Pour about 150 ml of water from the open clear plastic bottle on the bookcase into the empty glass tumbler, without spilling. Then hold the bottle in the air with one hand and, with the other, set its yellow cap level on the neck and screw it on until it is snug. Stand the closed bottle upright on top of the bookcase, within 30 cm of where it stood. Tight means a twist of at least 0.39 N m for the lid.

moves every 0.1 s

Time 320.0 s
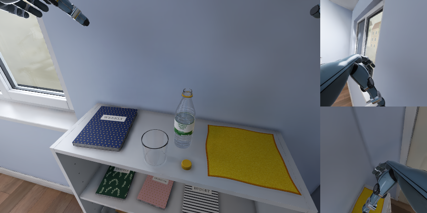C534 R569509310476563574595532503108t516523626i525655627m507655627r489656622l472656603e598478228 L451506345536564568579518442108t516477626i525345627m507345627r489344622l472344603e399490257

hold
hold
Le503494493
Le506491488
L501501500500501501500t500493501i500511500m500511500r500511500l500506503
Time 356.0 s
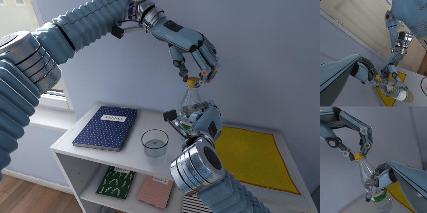C534 R523575351450547573579491560060t517549629i525625627m506626628r489625622l473621606e568602264 L522546351517598513420506560025t516429628i525390628m506386628r489394623l472391606e440526320

Lt501502498i500495500m500495500r500495500l500495500
Lt501508499i500490499m500491499r500487500l500487500
Lt500509500i500492499r500488500l500489500
Rt499516500 Lt500507500i500496500m500499500l500492500
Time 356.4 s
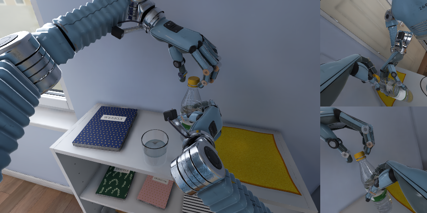C534 R523575351450547573579492560059t517549629i525625627m506626628r489625622l473621606e568602264 L522546351517598513420506560044t517439628i525380627m507377627r489381623l472379606e440526320

Lt500503499m500503500
hold
hold
L501499500498493500500e489497496
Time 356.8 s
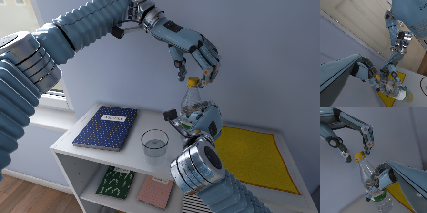C534 R523575351450547573579492560058t516551629i525625627m506626628r489625622l473621606e568602264 L522546351517598513419506559044t517441628i525381628m507380627r489380622l472377606e440526320

L501500500495483500500
L500500499493470499500
L499500499492459498500
L499500498492456497500e453482473
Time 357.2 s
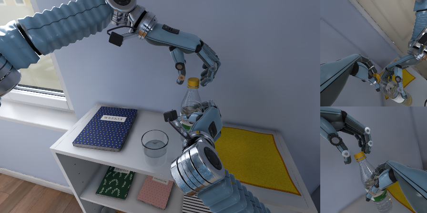C534 R523576351450547573579492560058t516551629i525625627m506626628r489625622l473621606e569602264 L522547351511599510401510511044t517441628i525381628m507380627r489380622l472377606e424525314

L501500498493457497500e465468471
L502499498494461497500e481456472
L502499498495467497500e494452475
L501499498495470498500
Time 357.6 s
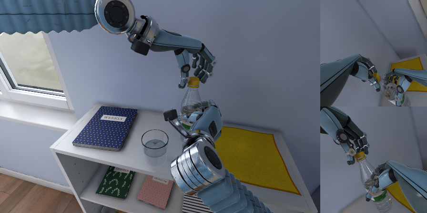C534 R523575351450547573579492560058t516551629i525625627m506626628r489625622l473621606e568602265 L522547351510599506411512455044t517441628i525381628m507380627r489380622l472377606e415507303

L500499498495471499500
L501500499496469500500
L502500499496467500500
L503499500496464500500
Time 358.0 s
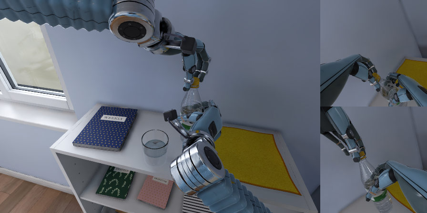C534 R523575351450547573579492560058t516551629i525625627m506626628r489625622l473621606e568602264 L522547350508600503443507418044t517441628i525381628m507380627r489380622l472377606e421497301

L503499501496459501500
L503499501496454502500e563474507
L504499501496452502500
L503499500496455503500
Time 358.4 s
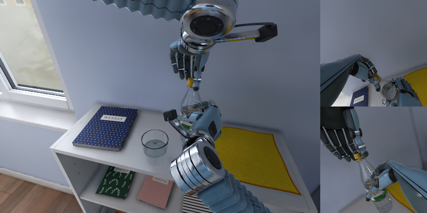C534 R523575351450547573580492560058t516551629i525625627m506626628r489625622l473621606e568602265 L523547351506600500509500400044t517441628i525381628m507380627r489380622l472377606e446487304

L502500500496463504500e560493499
L501500500497475503500
L500499499499488502500
hold
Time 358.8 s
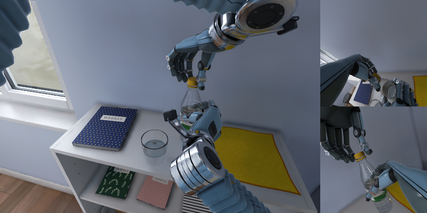C534 R523575351450547573579492560058t516551629i525625627m506626628r489625622l473621606e568602264 L524547351503600497540496408044t517441628i525381628m507380627r489380622l472377606e464486303

hold
L500500500
Lt500496499i500505500m500505500r500505500l500505500
L501499500
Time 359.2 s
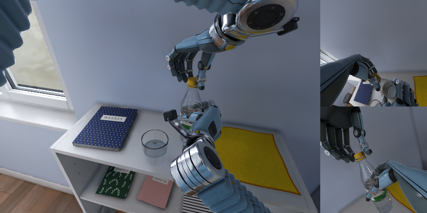C534 R523575351450547573579492560058t516551629i525625627m506626628r489625622l473621606e568602264 L524547351503600498540497408040t517439627i525383628m507383627r489383622l472380606e464486303

L501499499500500501500t500496499i500505500m500505500r500505500l500505500
L501499499t500495499i500505500m500505500r500505500l500505500
Lt499495500i500505500m500505500r500505500l500505500
Lt499495502i500505500m500505500r500505500l500505500
